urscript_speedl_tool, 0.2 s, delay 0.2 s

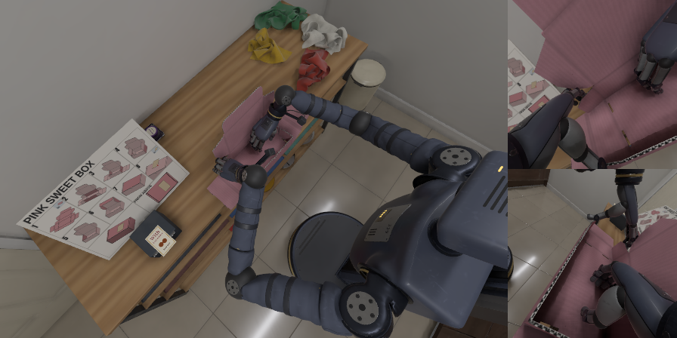R 15 872 449, -1 100 1, -71 0 -70, 51, tips 14 17 123, 21 84 125, 4 83 125, -12 85 122, -28 87 110. L -97 837 299, 0 100 0, 78 0 -62, 96, tips 15 33 109, 21 -127 110, 4 -127 110, -12 -123 111, -29 -119 91. Base. Camera 1749, -4 93 36, 100 4 0

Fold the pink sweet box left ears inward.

speedl(in_tool([-0.001, -0.001, -0.034, 0.00, 0.00, 0.00]), a=5) # right
rq_move(101) # right
set_thumb([0.000, 0.000, 0.000]) # right
set_index([0.000, 0.000, 0.000]) # right
set_middle([0.000, 0.000, 0.000]) # right
set_ring([0.000, 0.000, 0.000]) # right
set_little([0.000, 0.000, 0.000]) # right
speedl(in_tool([0.000, 0.000, 0.000, 0.00, 0.00, 0.00]), a=5) # left
rq_move(0) # left
set_thumb([0.000, 0.000, 0.000]) # left
set_index([0.000, 0.000, 0.000]) # left
set_middle([0.000, 0.000, 0.000]) # left
set_ring([0.000, 0.000, 0.000]) # left
set_little([0.000, 0.000, 0.000]) # left
set_base([0.000, 0.000, 0.00])
